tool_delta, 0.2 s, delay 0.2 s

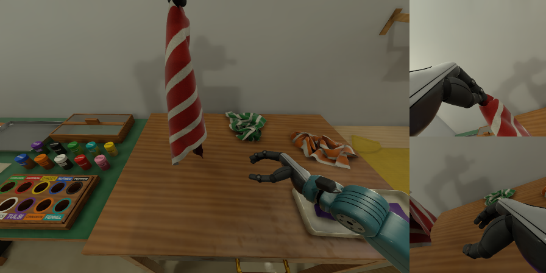R 147 368 271, -87 42 24, 27 0 96, 49, tips 15 15 124, 21 79 126, 4 79 125. L -43 -4 341, -21 82 53, 30 57 -77, 0, tips 12 -47 123, 21 -43 123, 5 -53 126. Base. Head 0 42. Camera 1308, 0 67 74, 100 0 0

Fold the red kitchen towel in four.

R500500500500500500500t500500500i500500500m500499500 L500500500t507474487i497516491m500512494
